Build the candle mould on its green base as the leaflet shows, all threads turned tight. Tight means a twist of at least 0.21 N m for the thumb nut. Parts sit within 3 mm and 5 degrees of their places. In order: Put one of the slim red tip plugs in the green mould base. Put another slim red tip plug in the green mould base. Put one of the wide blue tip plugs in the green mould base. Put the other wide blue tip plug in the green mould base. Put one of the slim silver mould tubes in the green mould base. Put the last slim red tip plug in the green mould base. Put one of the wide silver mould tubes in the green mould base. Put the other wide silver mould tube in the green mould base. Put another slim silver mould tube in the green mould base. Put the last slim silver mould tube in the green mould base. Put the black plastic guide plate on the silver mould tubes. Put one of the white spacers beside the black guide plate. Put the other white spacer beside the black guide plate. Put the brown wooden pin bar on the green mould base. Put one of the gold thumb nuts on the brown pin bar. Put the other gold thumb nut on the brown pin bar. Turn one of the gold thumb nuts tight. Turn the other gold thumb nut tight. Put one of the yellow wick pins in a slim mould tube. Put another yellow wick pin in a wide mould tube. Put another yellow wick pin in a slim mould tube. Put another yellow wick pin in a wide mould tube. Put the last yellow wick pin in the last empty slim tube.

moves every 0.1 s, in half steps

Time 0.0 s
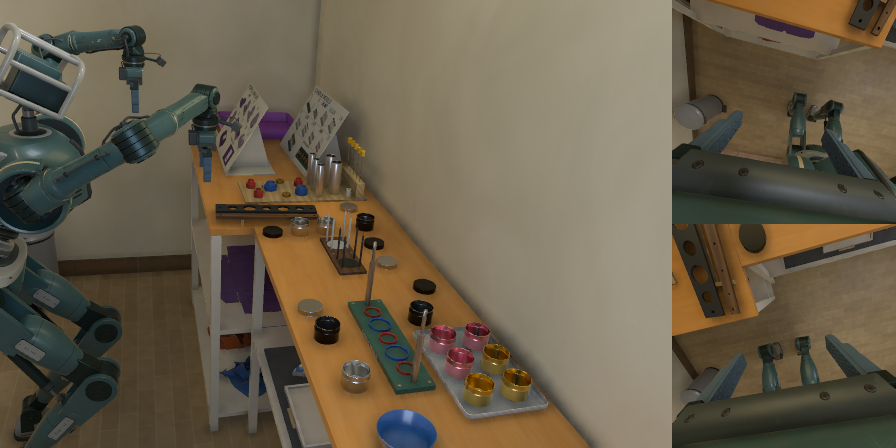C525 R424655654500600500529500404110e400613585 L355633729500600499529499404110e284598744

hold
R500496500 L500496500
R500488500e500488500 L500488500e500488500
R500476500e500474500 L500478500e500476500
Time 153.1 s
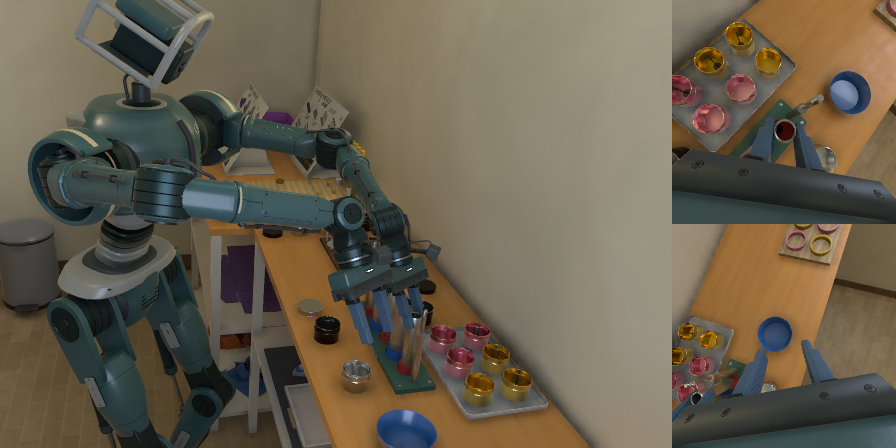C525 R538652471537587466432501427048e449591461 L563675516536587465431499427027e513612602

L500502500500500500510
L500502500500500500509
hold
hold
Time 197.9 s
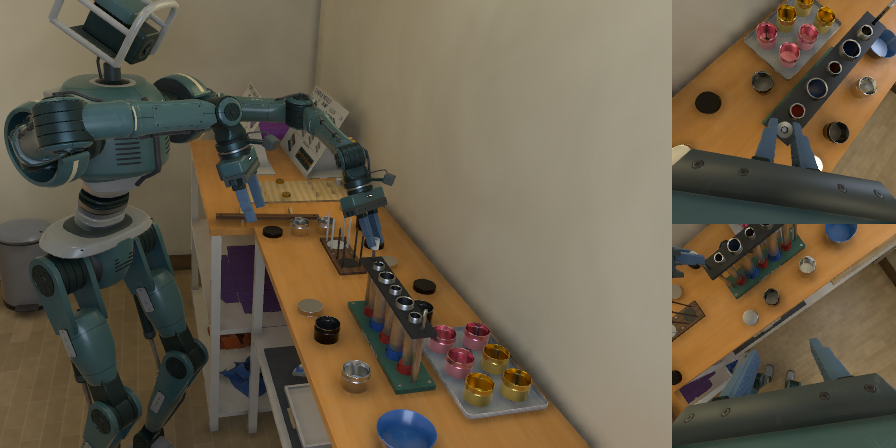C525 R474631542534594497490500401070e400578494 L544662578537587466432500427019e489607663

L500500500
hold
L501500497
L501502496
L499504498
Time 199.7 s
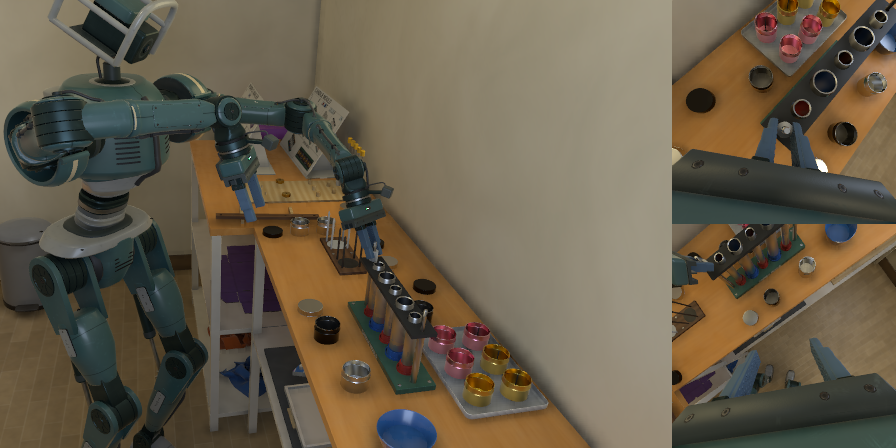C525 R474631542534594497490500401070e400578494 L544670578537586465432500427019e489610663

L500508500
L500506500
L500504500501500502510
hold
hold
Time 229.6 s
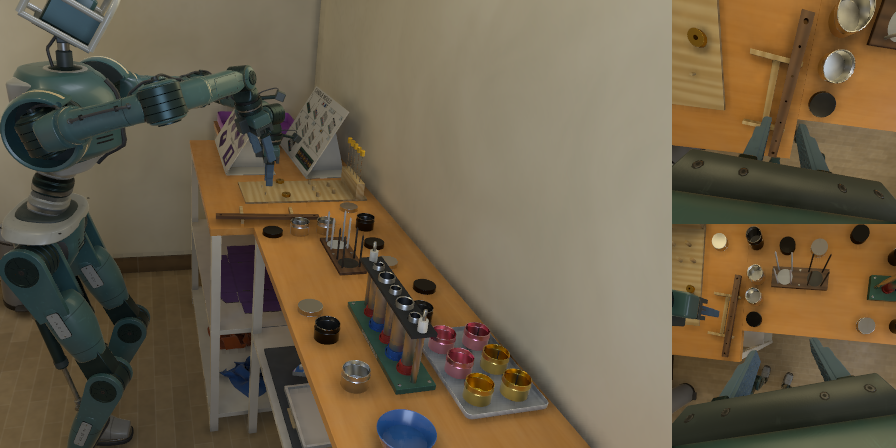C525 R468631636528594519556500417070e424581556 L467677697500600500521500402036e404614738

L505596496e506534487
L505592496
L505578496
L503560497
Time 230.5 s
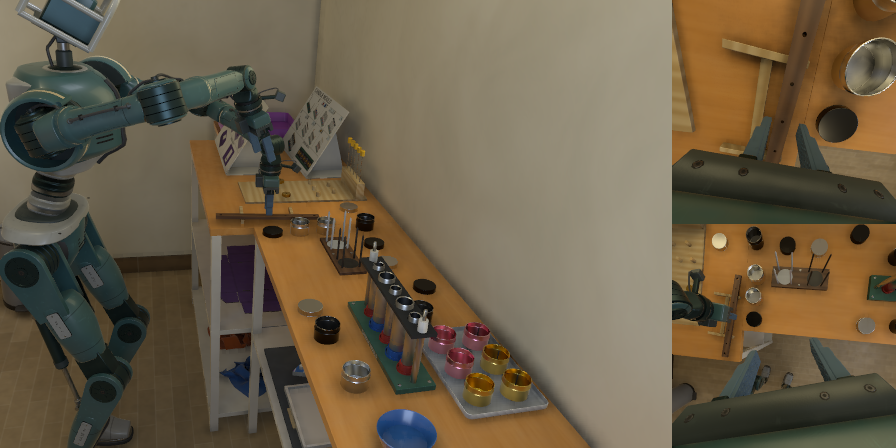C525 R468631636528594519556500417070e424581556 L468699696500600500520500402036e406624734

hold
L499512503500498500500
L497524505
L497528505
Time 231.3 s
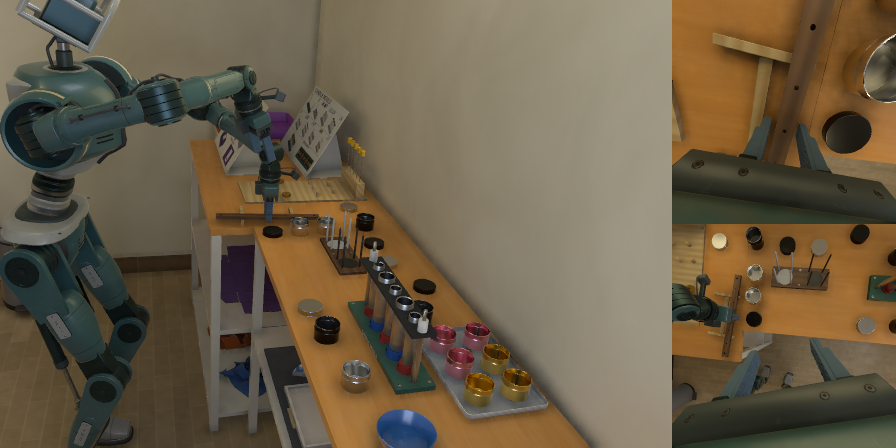C525 R468631636528594519556500417070e424581556 L468705697500600500521500402036e406627733

L500500500500500500464
hold
L500500500
hold
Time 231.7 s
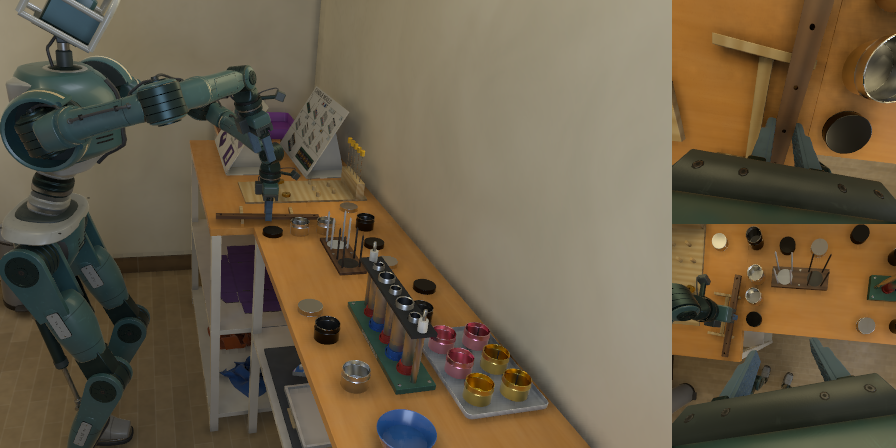C525 R468631636528594519556500417070e424581556 L468705697500600500521500402024e406627733

L500496500
L500474500
L502446499500502500500e499470511
L507428496500512500500e504460507
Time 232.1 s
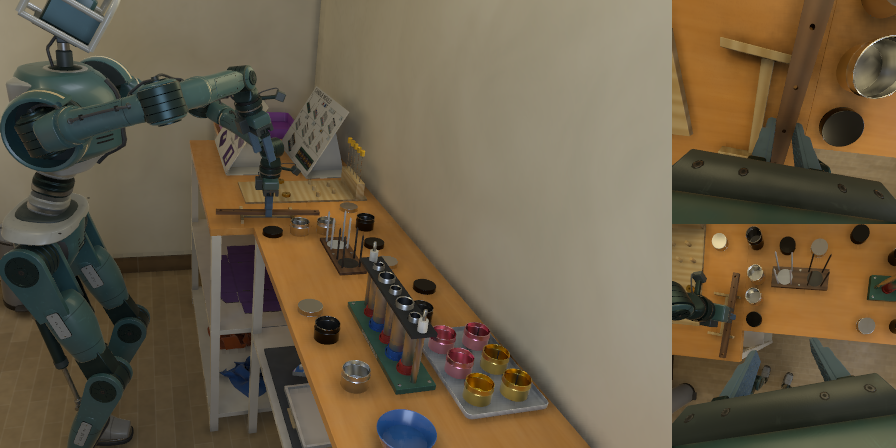C525 R468631636528594519556500417070e424581556 L468699697500600500520500402023e406624734

L512426492500522500500
L519432487500530500500
L520440485500534500500
L521442487500536500500
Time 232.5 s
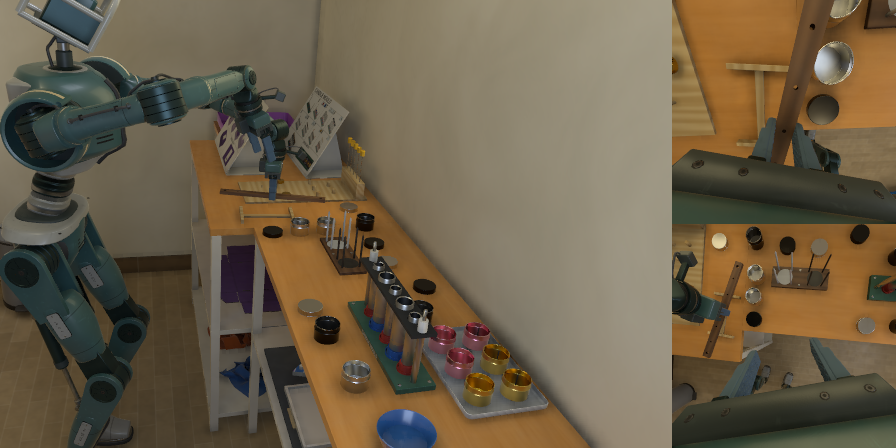C525 R468631636528594519556500417070e424581556 L471684695500600500499500400023e408617733

L519442487500534500500
L519444487501534502500
L519444487501534502500
L521444487500534500500
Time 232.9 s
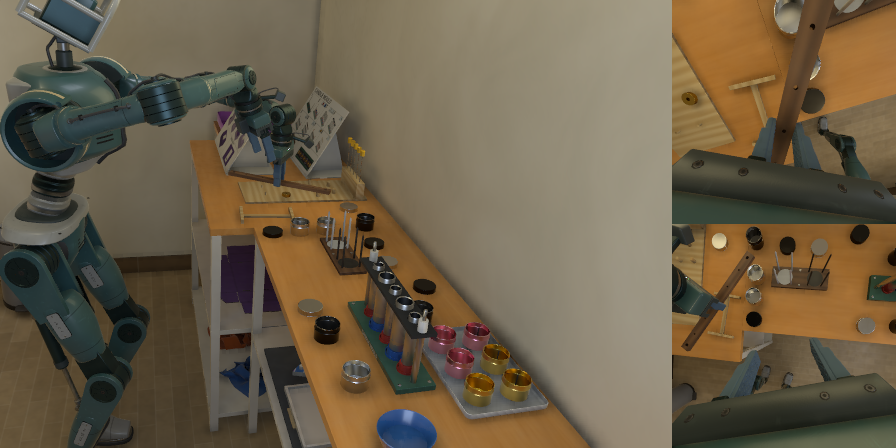C525 R468631636528594519556500417070e424581556 L476671692500600500472500404023e411612729

L519444487500534500500
L519444487500534500500e513468477
L519446487500534500500
L517452488502530499500
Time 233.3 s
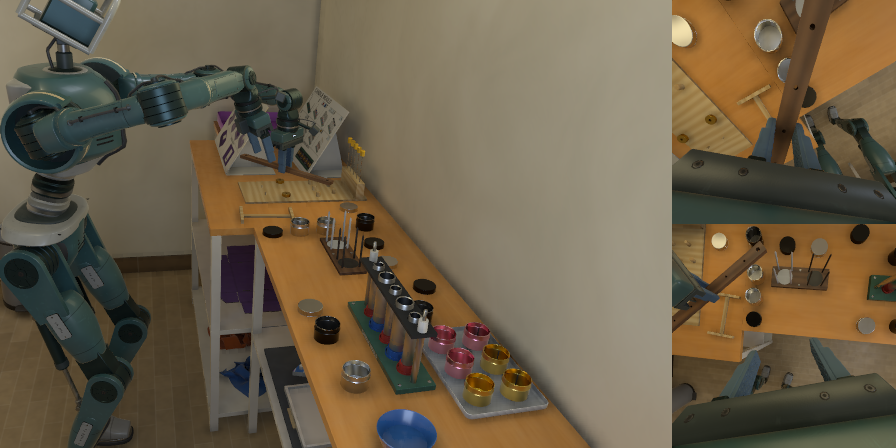C525 R468631636528594519556500417070e424582556 L480659689500600500448500415023e414606725

L512464492502522499500
L508482497500512500500
L504494499
hold
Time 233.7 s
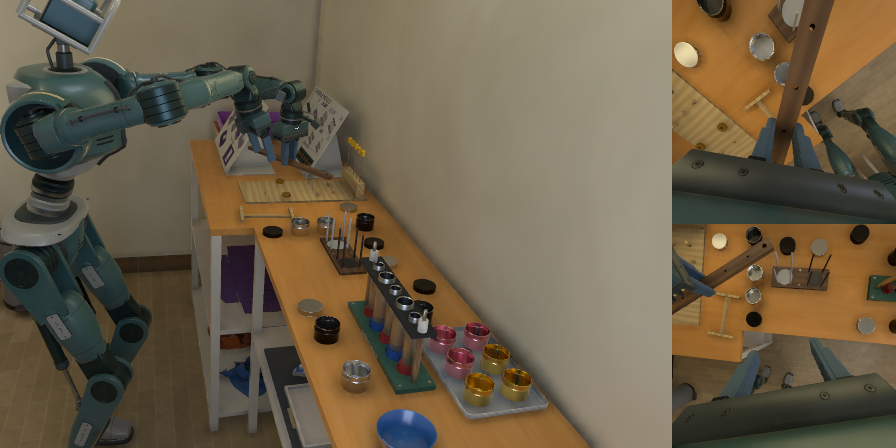C525 R468631636528594519557500417070e424582556 L482654688500600500439500421023e415604722

hold
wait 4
B503497496
B511491485
B520483473
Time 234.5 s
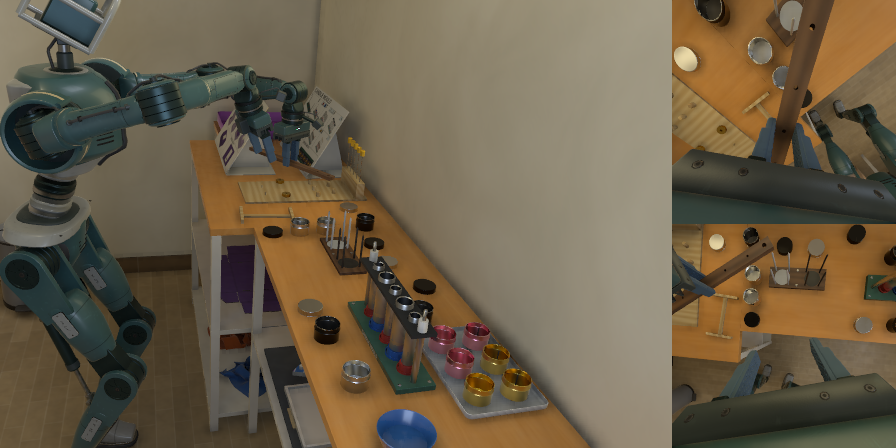C525 R469631632529594518555499416070e424582552 L484654684501600500437500422023e419604719

B525479467
L503502495 B523481470
B514489481
B507495490
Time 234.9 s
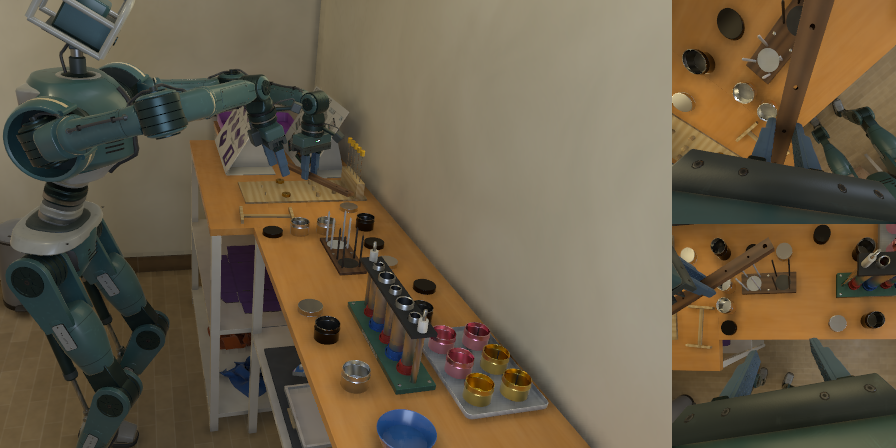C525 R480632612530594517548500412070e427582538 L499655663500600501431500428023e436604704

B512492484
B522485471
B528481464
B524483470
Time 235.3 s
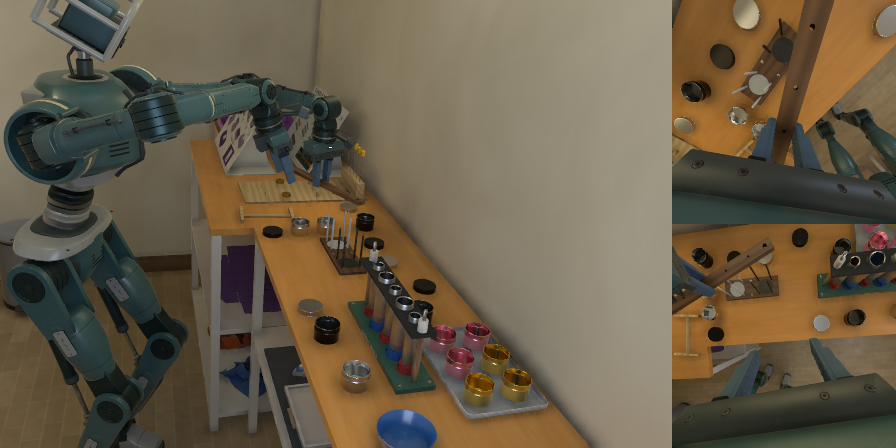C525 R487632597531594514541500409070e429582526 L510655646500600500426500433023e450604692

B513491484
B509495488
B518491478
B528485467
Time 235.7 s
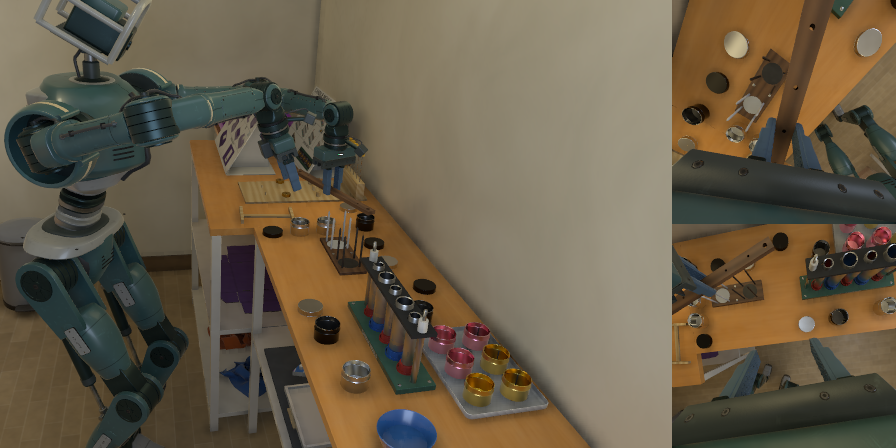C525 R490630586533594511535499406070e430582517 L516654633501600499422500438023e460604681

B529484465
B520489476
B511495488
B513494485
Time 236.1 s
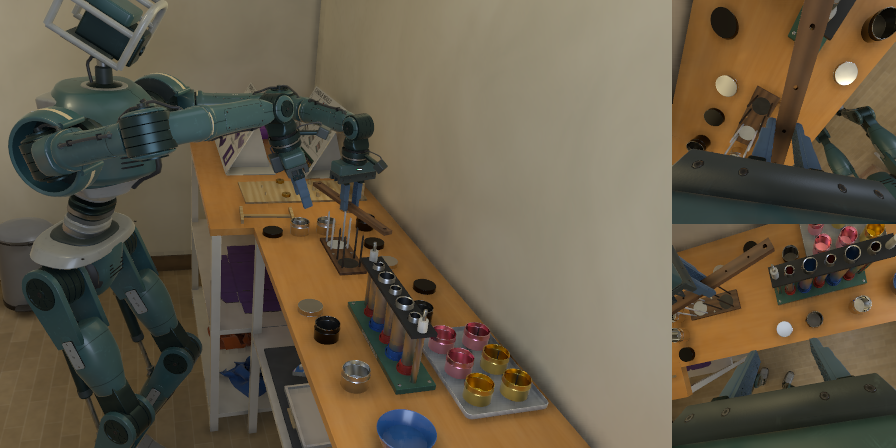C525 R498631568533594510528500404070e431582506 L527654613500600501417500444023e474604666

B524490472
B532487464
L504504492 B528488469
B515494484
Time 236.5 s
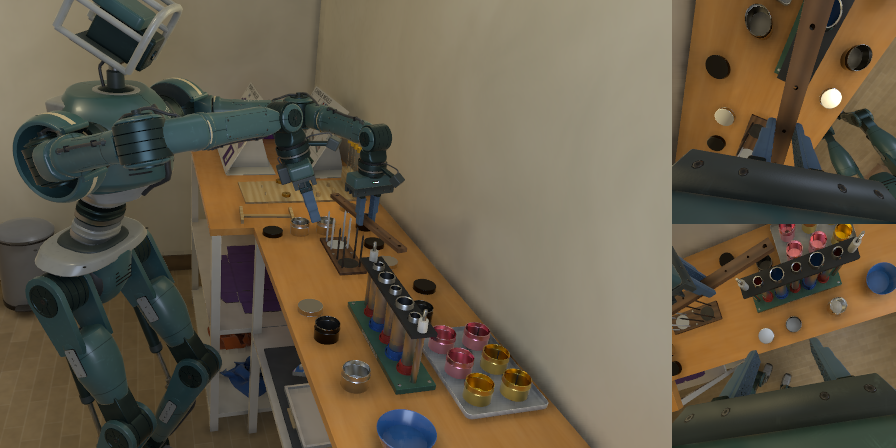C525 R505632548533594507519500402070e431582493 L538655590500600501412500452023e489604649

B510497489
B519495479
B530491466
B533490464
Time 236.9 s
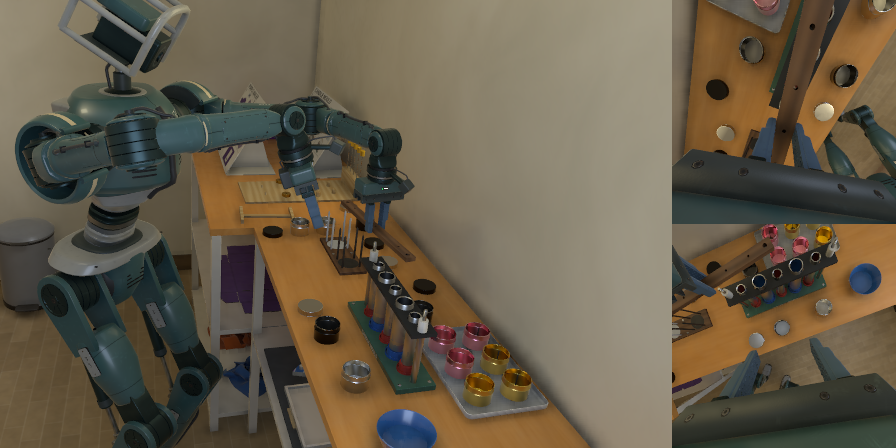C525 R507631536534594504513499401070e432582485 L544654576500600500409500458023e500604637

B523493476
B511497488
B513498485
B525495473
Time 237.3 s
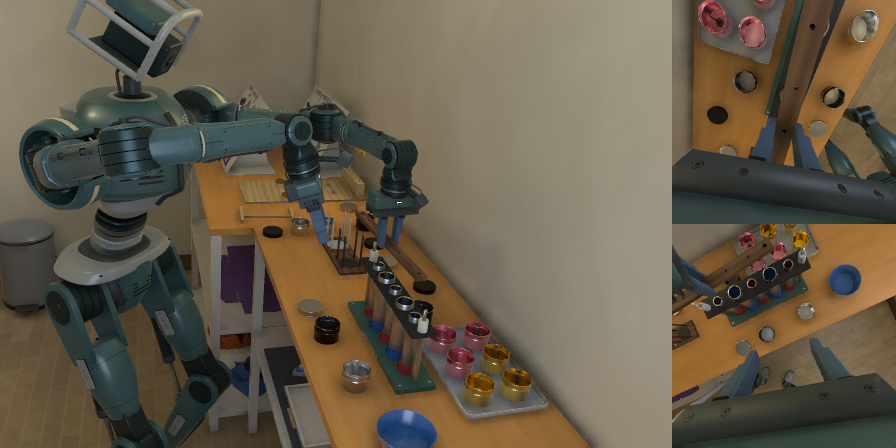C525 R510631524535594502506499400070e432582477 L549654562501600500407500463023e509604624

B534493465
B530494469
B516497483
hold
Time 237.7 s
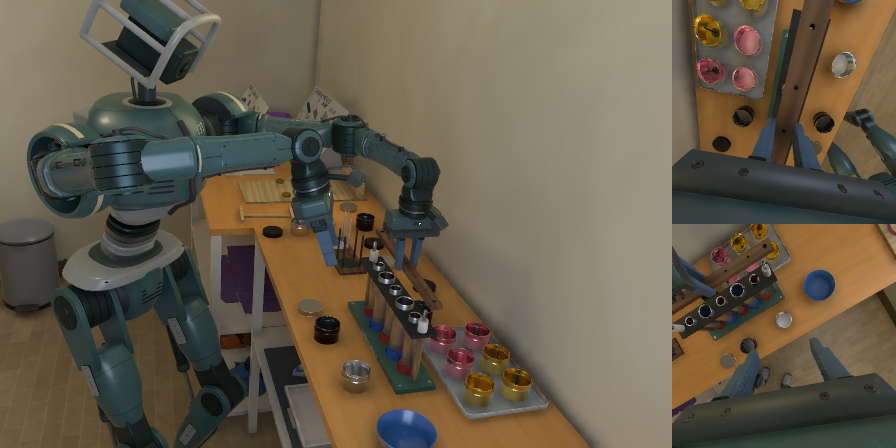C525 R515632505534594500498500400070e432582466 L556655539500600501404500472023e522604606

hold
hold
hold
hold
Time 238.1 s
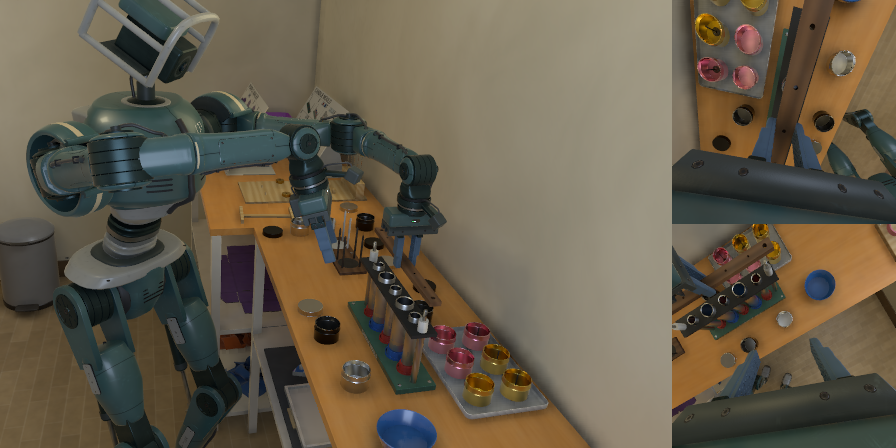C525 R514631506534594499498500400070e432582467 L556655541500600500404500471023e521604607

hold
hold
hold
R492500507 L490516508
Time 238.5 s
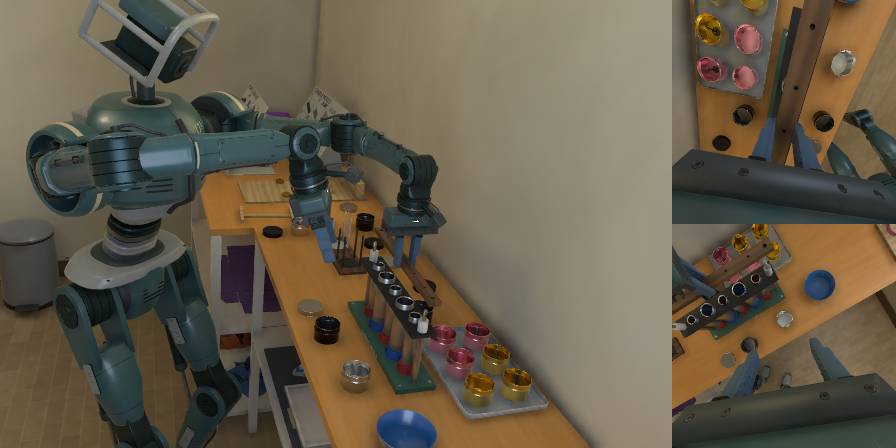C525 R514631506534594499498500400070e432582467 L555655541500600500404500471023e521604607

R484500514 L482530514
R487500511 L487522513
L496508506
hold
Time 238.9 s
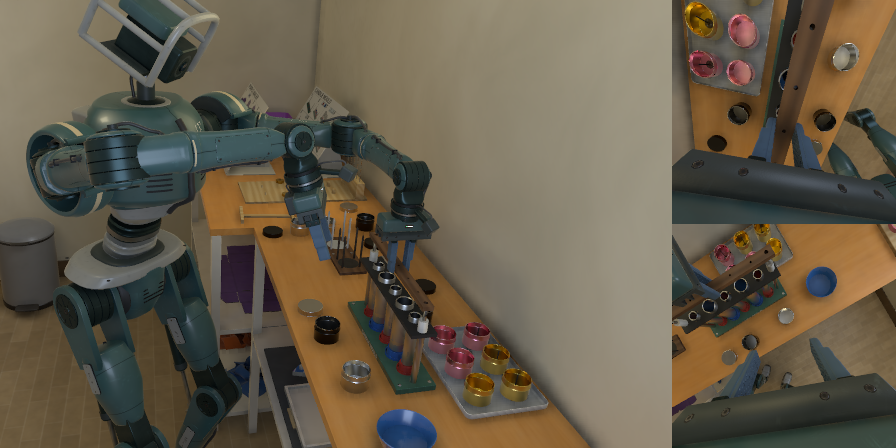C525 R512631508534594499498500400070e431581466 L553659543500600500404500471023e522606611

hold
L502506499500498500500
L503510501
L503508501
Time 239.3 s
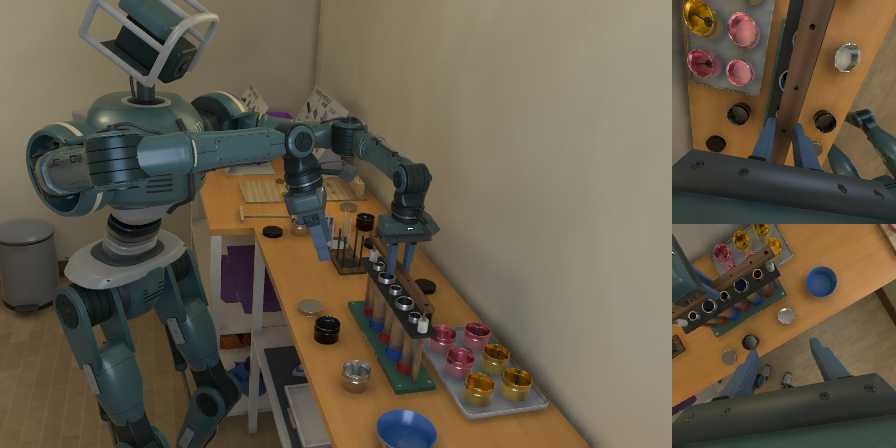C525 R512631508534594499498500400070e431581466 L554660543500600500404500470023e522607611

hold
L500508500
L500514500
hold
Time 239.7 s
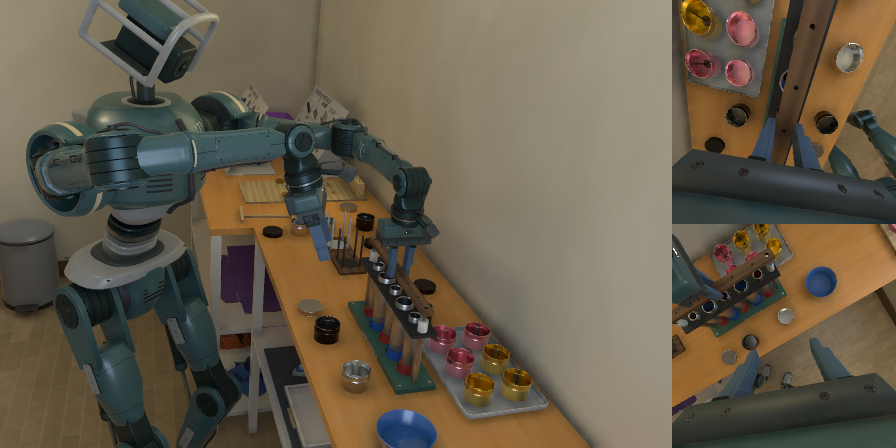C525 R512631508534594499498500400070e431581466 L554662543500600500404500470023e522608611

hold
hold
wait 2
L499500503
hold
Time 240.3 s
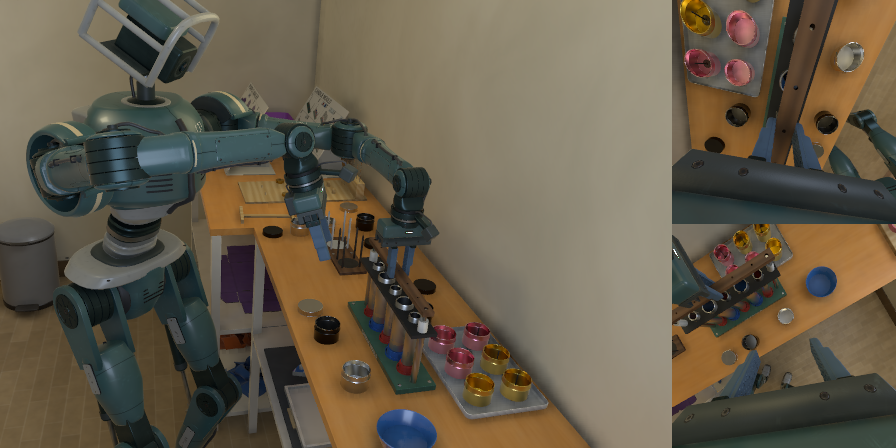C525 R512631508534594499498500400070e431581466 L554662543500600500404500470023e522608611

hold
hold
L502502499
L502508499498500501500
L500514500
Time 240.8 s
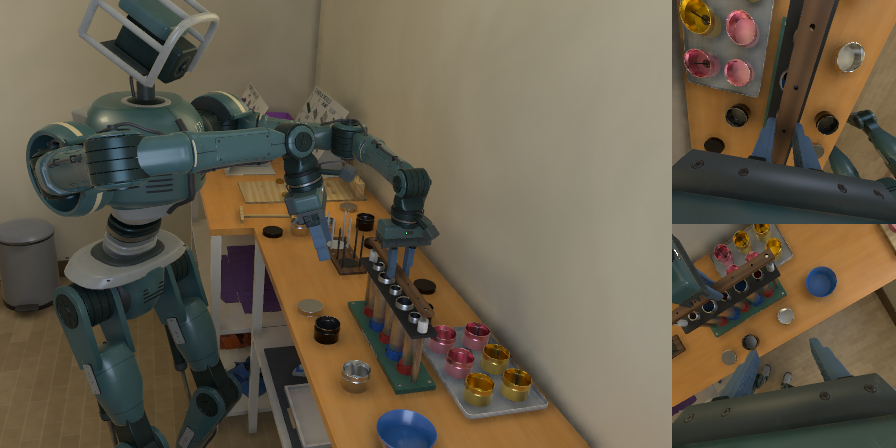C525 R512631508534594499498500400070e431581466 L554663543500600500404500470023e522609611

L500516500
L500510500
hold
L499502498
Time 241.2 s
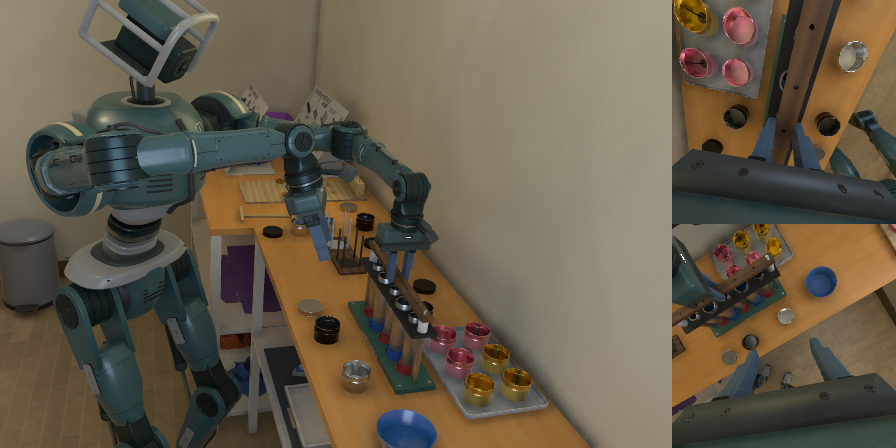C525 R512631508534594499498500400070e431581466 L554665543500600500404500470023e522610611

hold
hold
L500494500497500499500
L500488500495500497500
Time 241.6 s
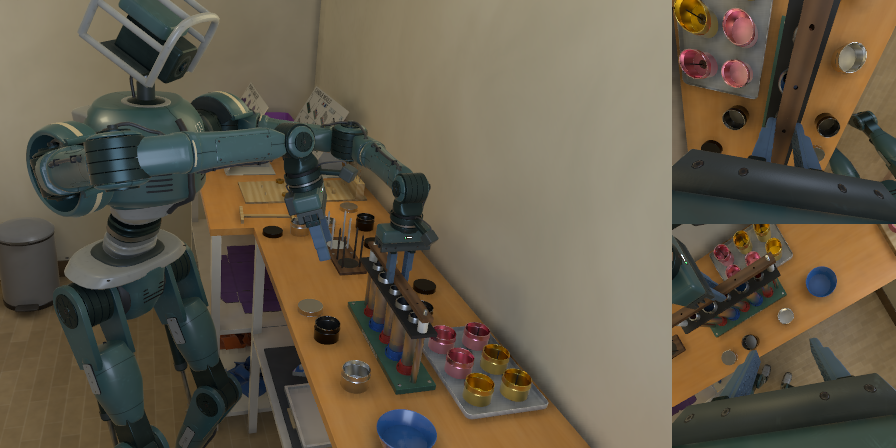C525 R512632508534594499498500400070e431581466 L554665543500600499404500471023e522610612

hold
hold
L499506498
L500510500
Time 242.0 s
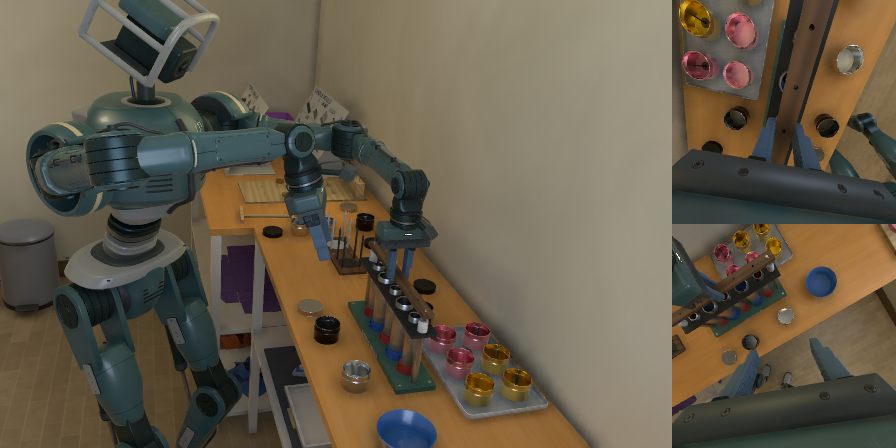C525 R512631508534594499498500400070e431581466 L554664543501600497404500470023e522610613

L500508500
hold
hold
hold
L498506501
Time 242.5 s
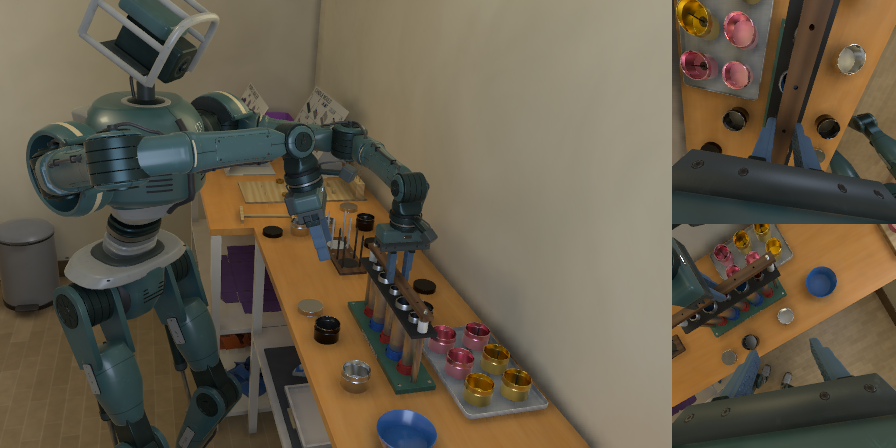C525 R512631508534594499498500400070e431581466 L554666543501600497404500470023e522610613

L499512503
hold
hold
hold
hold
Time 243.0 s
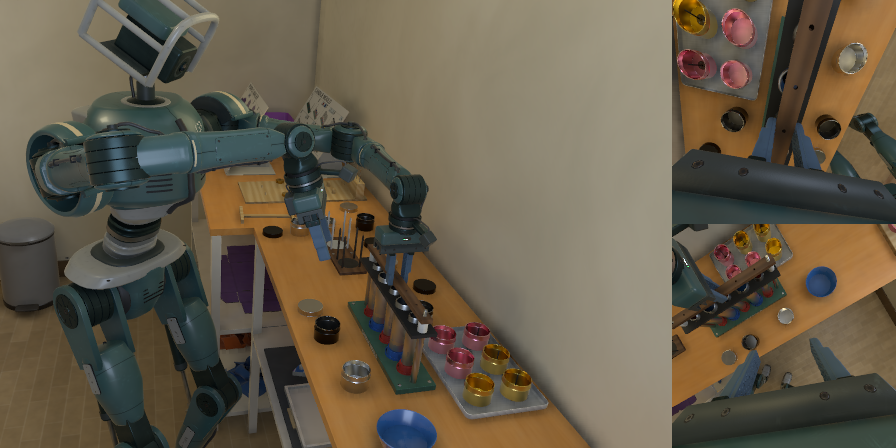C525 R512631508534594499498500400070e431581466 L554667543501600497404500470023e522611613

L500502500500500500510
L500502500500500500509
hold
hold
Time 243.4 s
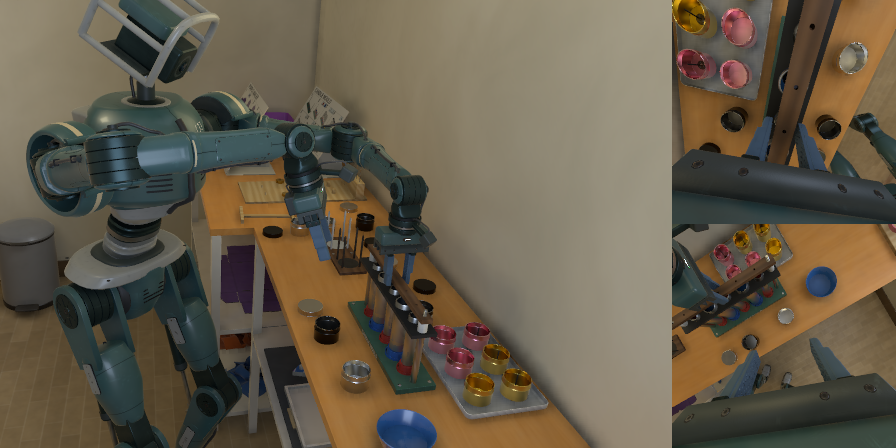C525 R512631508534594499498500400070e431581466 L554667543501600497405500470032e522611613

L500484500
L502454499
L501440516500496500500e501468515
L497448547500490500500e501472548
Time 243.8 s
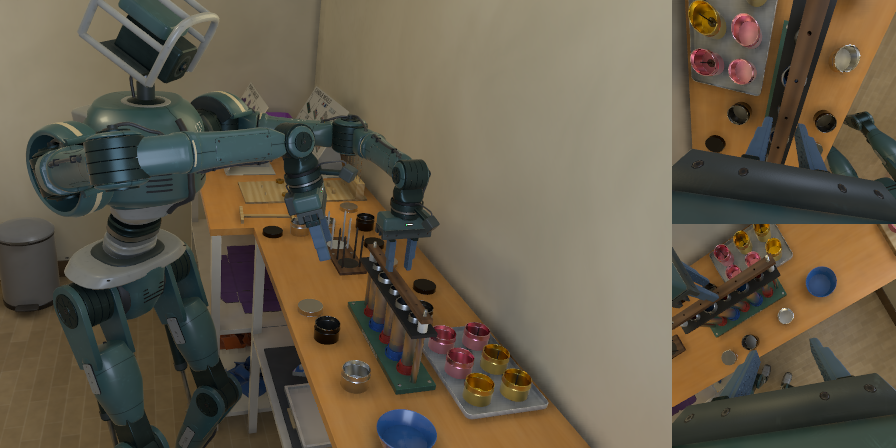C525 R512631508534594499498500400070e431581466 L554658546501600497405500468032e522607614

L497466579500488500510e500484576
L495484601501488502500e495492592
L495498607501488502500
L495500607501488502500
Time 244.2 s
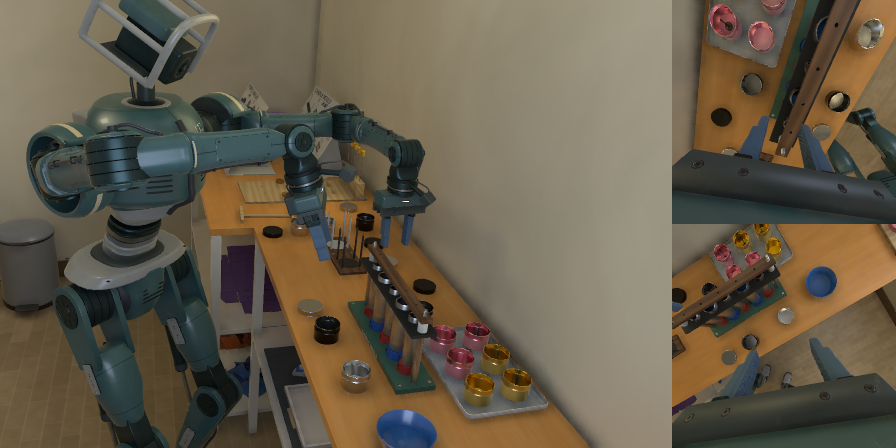C525 R512632508534594499498500400070e431582466 L552654568501600497409500459042e521605634

L493500607503488501500
L494500609503488501500
L496500609501488502500
L495500607501488502500
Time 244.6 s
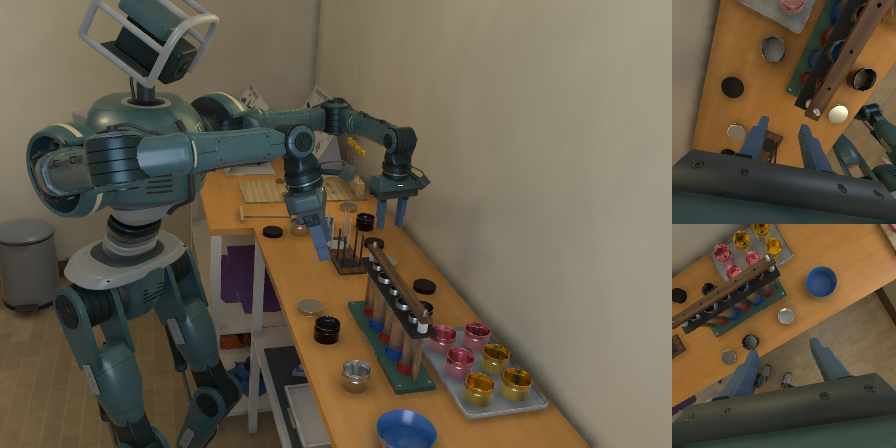C525 R512631508534594499498500400070e431582466 L551654592501600498413500451042e513607655

L494500609503488501500
L493500607502488499500
L495500607500488500500
L496500609501488502500
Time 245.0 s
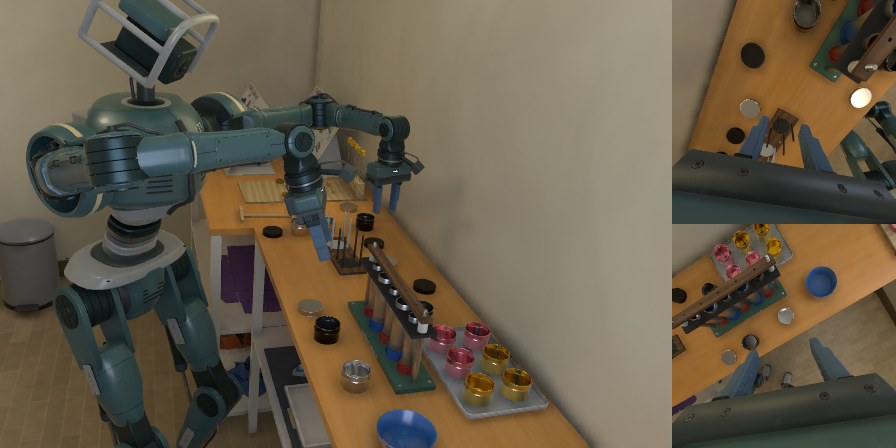C525 R512631508534594499498500400070e431582466 L550654617501600499418500443042e502609672

L496500609501488502500
L495500607501488502500
L495498607502488499500
L495500607502488499500
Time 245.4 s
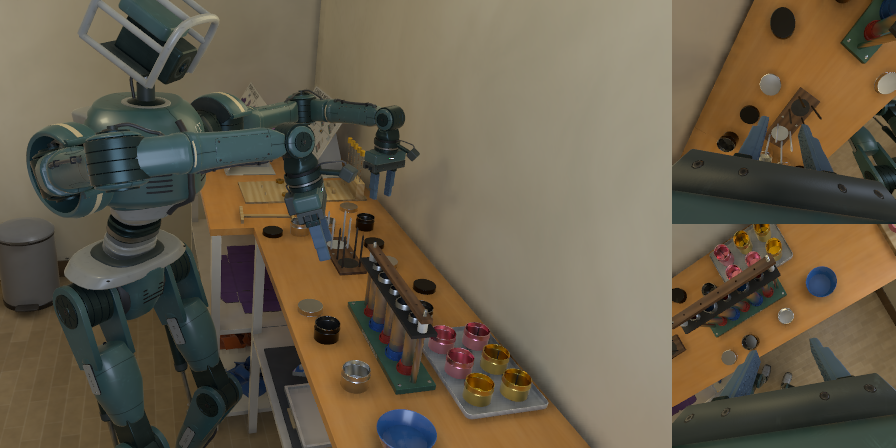C525 R512631508534594499498500400070e431582466 L548654641501600499423500436042e489610683

L494500609501488502500
L496500609501488502500
L495500607502488499500
Re502500499 L495500607502488499500e462510519
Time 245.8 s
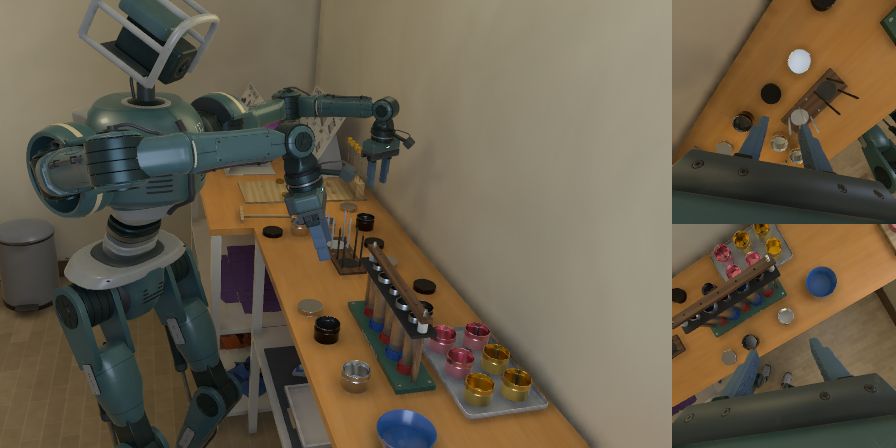C525 R512631508534594499498500400070e431582466 L547654665500600499430500429042e478611689

L495498607503488501500
R500500500 L496500609503488501500
L495500599500490500500
L496498583500490500500
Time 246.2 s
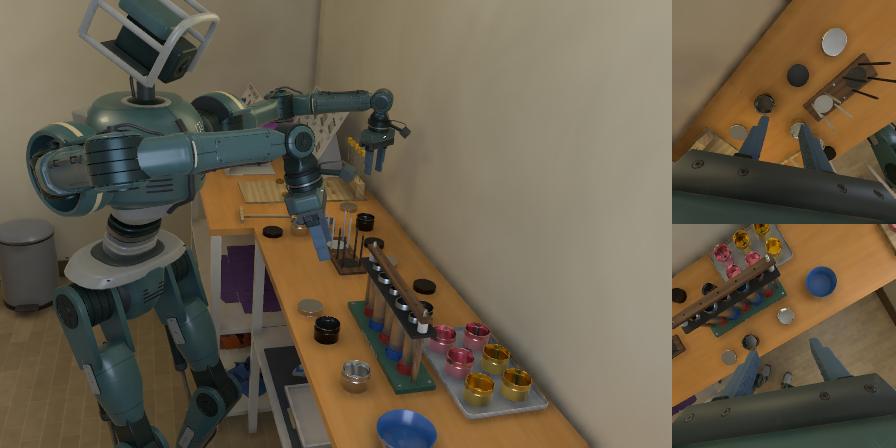C525 R512631508534594499498500400070e431582466 L546654688500600499436499423042e472612692

L499500555
L499500523502498499500
hold
hold
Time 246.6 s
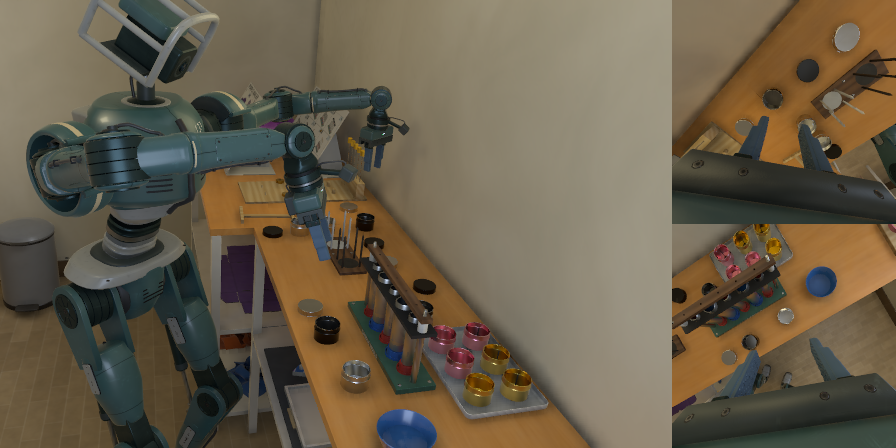C525 R512631508534594499498500400070e431582466 L545654693500600500438500422042e471612692

hold
B499500504
B498501515
B497502530
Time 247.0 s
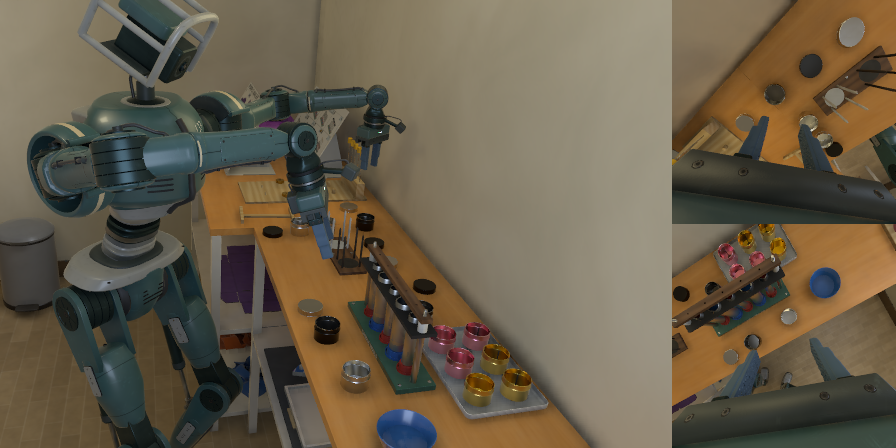C525 R513631512534594500501500400070e433582467 L541654698500600500440500420042e469612694

B496503544
L501502502 B494503555
B493504563
B492504567
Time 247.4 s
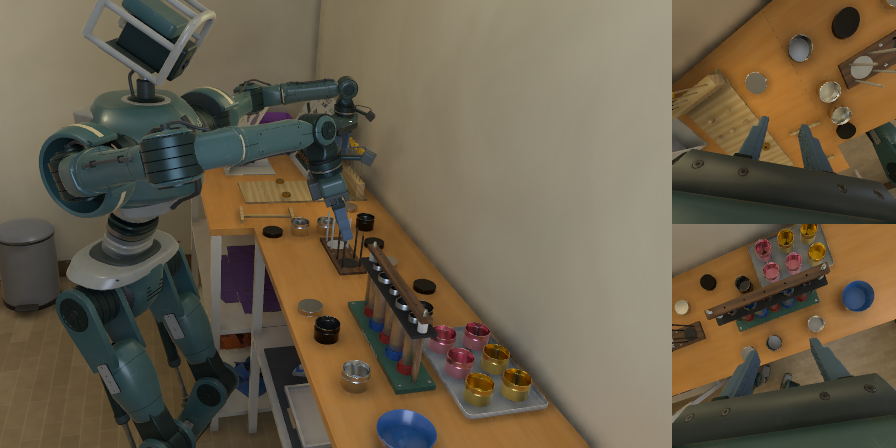C525 R521631535534594506519500402070e449582476 L517654723500600500455500411042e448612705

B492504569
B493504566
B494503558
B495502547
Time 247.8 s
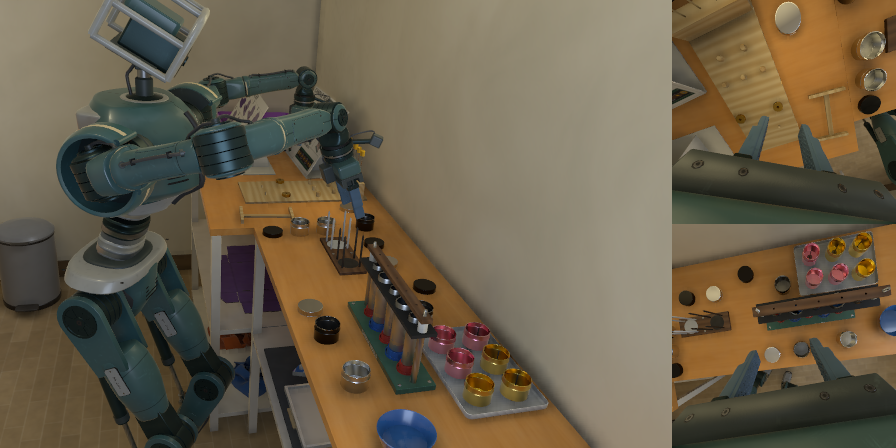C525 R525631561532594512537500407070e466582490 L484654745500600500473500404042e419612714

B497502534
B498501518
hold
hold
